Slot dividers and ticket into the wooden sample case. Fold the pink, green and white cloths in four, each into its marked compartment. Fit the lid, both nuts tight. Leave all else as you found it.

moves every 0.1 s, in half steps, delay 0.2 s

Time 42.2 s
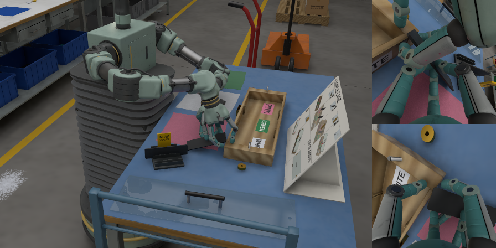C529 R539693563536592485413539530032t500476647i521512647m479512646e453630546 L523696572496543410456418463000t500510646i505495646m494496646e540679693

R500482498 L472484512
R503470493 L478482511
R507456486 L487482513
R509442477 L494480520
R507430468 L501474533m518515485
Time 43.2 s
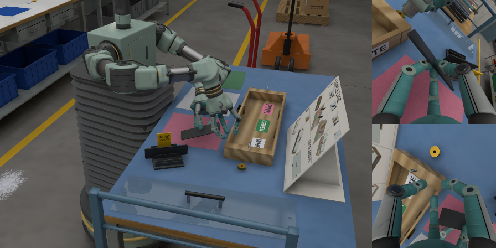C529 R540678556536592485413539530032t500476647i521512647m479512647e450622546 L518688581496543410456418463000t500510647i505495646m494496646e543677699

L510478535
hold
hold
L499496504
hold
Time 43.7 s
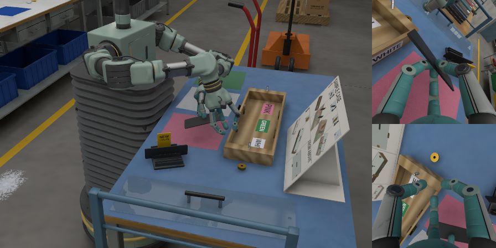C529 R538673553536592485413539530032t500476647i521512647m479512647e449620545 L521682590496543410456418463000t500510647i505496646m494496646e547672707

hold
R498496502504500509500t500492500i507504500m493504500 L513498512506500501500
R500498500509500521500t500489500i510506500m490505500 L529496522515498501500t500480488i484516486m517516486
R502498500515500540500 L560496542529496500500
R504496501519500551500 L584494557541496501500
R505494503519500551500 L608494572552496503500
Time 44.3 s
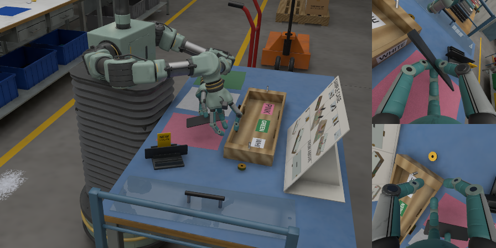C529 R538673553529595488411532531047t500468647i527515647m473516647e450619546 L524682592497547412456420459000t500510647i505496646m494496646e548670709

R505494505517500539500 L616492579556496504500
R501494504511500524500 L618490580560494503500
L618490580560494503500
L616490579560494503500i485515486m516517486
L618492578560494503500
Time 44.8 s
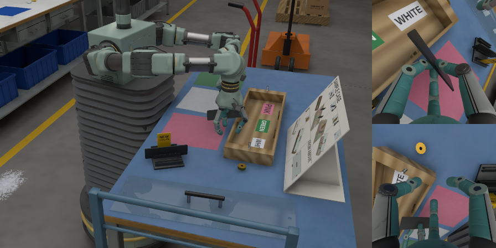C529 R539673553501600500406501533055t500465647i531518647m469517647e466615557 L547683607498576435459440431000t500510647i505496646m494496646e554648715

L618492578560494503500
L620494578560496503500
L617494577558496502500
L608494570554496502500
L586494557543496501500i486516487m515517486
